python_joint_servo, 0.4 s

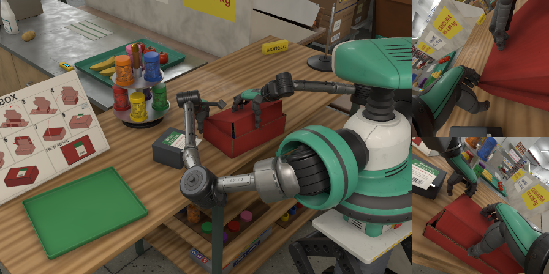R joints 76 27 -70 112 33 -86 65, 521 17 1000, 18 4 -98, 97 17 18, 93, tips 15 -8 123, 21 100 125, 4 100 125, -13 93 121, -27 91 109. L joints 61 37 -43 85 70 -65 -15, 618 135 960, 9 -10 -99, -70 70 -14, 49, tips 15 -14 124, 22 -78 125, 4 -79 125, -13 -80 121, -27 -81 110. Torso joints 257. Base. Camera -465 850 1820, 68 -46 -58, -56 -83 -1
right.servo_j([1.327, 0.476, -1.226, 1.947, 0.575, -1.494, 1.131])
right.gripper.move(0.093)
right.move_thumb(0.015, -0.008, 0.123)
right.move_index(0.021, 0.100, 0.125)
right.move_middle(0.004, 0.100, 0.125)
right.move_ring(-0.013, 0.093, 0.121)
right.move_little(-0.027, 0.091, 0.109)
left.servo_j([1.057, 0.643, -0.747, 1.481, 1.222, -1.130, -0.263])
left.gripper.move(0.049)
left.move_thumb(0.015, -0.014, 0.124)
left.move_index(0.022, -0.078, 0.125)
left.move_middle(0.004, -0.079, 0.125)
left.move_ring(-0.013, -0.080, 0.121)
left.move_little(-0.027, -0.081, 0.110)
torso.move(0.257)
base.move(0.000, 0.000, 0.000)

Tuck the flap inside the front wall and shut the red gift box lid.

right.servo_j([1.355, 0.446, -1.202, 1.880, 0.736, -1.553, 1.086])
right.gripper.move(0.096)
right.move_thumb(0.015, -0.011, 0.123)
right.move_index(0.021, 0.105, 0.124)
right.move_middle(0.004, 0.105, 0.126)
right.move_ring(-0.013, 0.105, 0.122)
right.move_little(-0.027, 0.101, 0.105)
left.servo_j([1.069, 0.644, -0.742, 1.469, 1.233, -1.142, -0.275])
left.gripper.move(0.048)
left.move_thumb(0.014, -0.014, 0.124)
left.move_index(0.021, -0.075, 0.126)
left.move_middle(0.004, -0.080, 0.125)
left.move_ring(-0.013, -0.080, 0.122)
left.move_little(-0.027, -0.082, 0.110)
